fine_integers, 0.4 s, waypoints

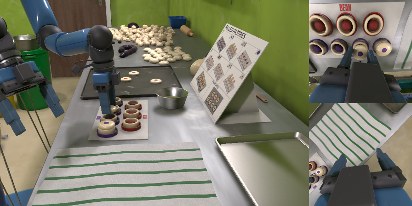R 395 -479 171, 50 -27 -82, -48 -88 0, 94. L 476 -139 61, 6 0 -100, -13 -99 0, 47. Base. Camera 681 -1099 456, -5 93 -37, 100 5 -1
39454,-47857,17087,27788,-7086,8623,9400,47582,-13886,6122,31332,-1969,900,4723,0,0,0

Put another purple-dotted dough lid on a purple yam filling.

39496,-47828,17122,27788,-7085,8623,9400,47584,-13927,4411,31302,-1844,1119,4681,-22,-46,2
